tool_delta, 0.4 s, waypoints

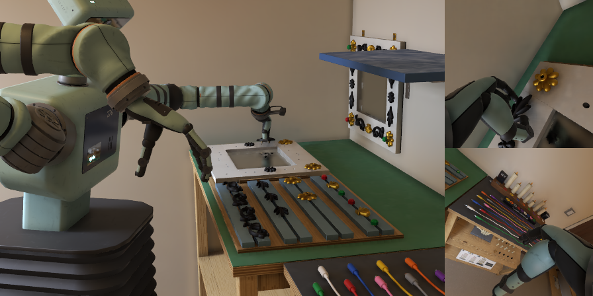R -80 232 787, 0 100 0, 98 0 -21, 81, tips 13 -10 103, 18 89 104, 3 90 105. L 138 458 1889, 1 100 2, -17 2 -99, 18, tips 13 -18 91, 14 -60 91, 5 -37 53. Base. Camera 495, -1 24 97, 100 3 0

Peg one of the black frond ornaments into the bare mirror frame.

R499500500500500500500 L501501501500500500485t500493498i501508497m500500500 B500499499
